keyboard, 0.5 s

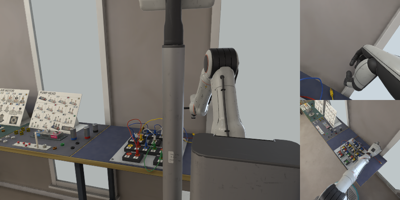R 273 441 1340, 9 77 63, 19 -63 75, 11, tips 25 44 154, 25 90 156, 9 62 106, -14 57 94, -30 55 84. Base. Camera 1477, -1 26 97, 100 2 0

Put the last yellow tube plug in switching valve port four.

> d15 f32 w9 k5 e17 j12
